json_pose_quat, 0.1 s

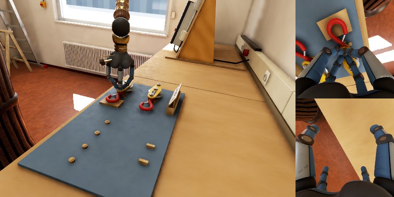R 353 -669 1253, 1 -1 -100, 17 -99 1, 195, tips 0 -110 179, 109 0 179, 0 109 179, -109 0 179. L 535 220 1031, 0 1 -100, -97 -25 0, 14, tips 0 18 179, 17 -1 179, 0 -16 179, -16 0 179. Base. Camera 770 -603 1416, -9 88 -47, 99 15 8
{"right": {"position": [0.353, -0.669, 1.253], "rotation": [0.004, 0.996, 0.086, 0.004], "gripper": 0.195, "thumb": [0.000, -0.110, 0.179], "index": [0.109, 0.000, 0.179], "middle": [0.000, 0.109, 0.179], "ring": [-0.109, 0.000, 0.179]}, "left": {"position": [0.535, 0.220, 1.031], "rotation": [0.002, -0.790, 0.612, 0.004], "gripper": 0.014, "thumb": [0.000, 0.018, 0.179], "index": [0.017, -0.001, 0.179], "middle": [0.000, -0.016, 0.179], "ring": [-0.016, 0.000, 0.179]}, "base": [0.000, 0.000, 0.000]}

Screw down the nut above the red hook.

{"right": {"position": [0.353, -0.669, 1.252]}, "left": {"position": [0.536, 0.217, 1.032], "rotation": [-0.002, -0.652, 0.758, 0.004], "gripper": 0.000, "thumb": [0.000, 0.005, 0.172], "index": [-0.001, 0.005, 0.168], "middle": [0.001, 0.002, 0.168], "ring": [0.001, -0.001, 0.169]}}
